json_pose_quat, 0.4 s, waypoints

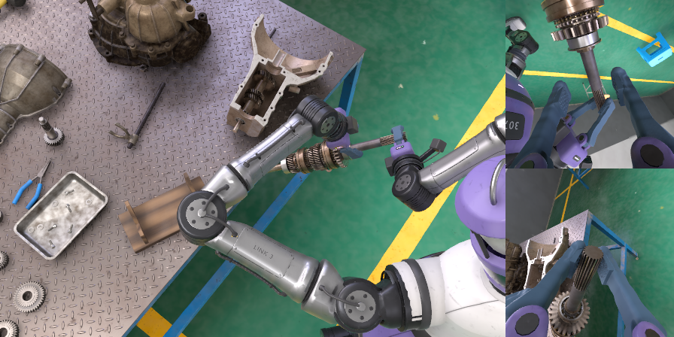R 460 37 1029, 89 -18 -42, -46 -40 -79, 13. L 457 156 1044, 13 -53 -84, 98 -6 18, 55. Camera -148 455 2168, 45 -4 -89, -14 -99 -3
{"right": {"position": [0.460, 0.037, 1.029], "rotation": [0.225, -0.678, 0.501, -0.488], "gripper": 0.013}, "left": {"position": [0.457, 0.156, 1.044], "rotation": [0.248, 0.714, 0.641, -0.133], "gripper": 0.055}}

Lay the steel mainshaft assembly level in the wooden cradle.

{"right": {"position": [0.457, 0.037, 1.034], "rotation": [0.227, -0.677, 0.502, -0.488], "gripper": 0.000}, "left": {"position": [0.453, 0.120, 1.042], "rotation": [0.252, 0.713, 0.639, -0.136]}}
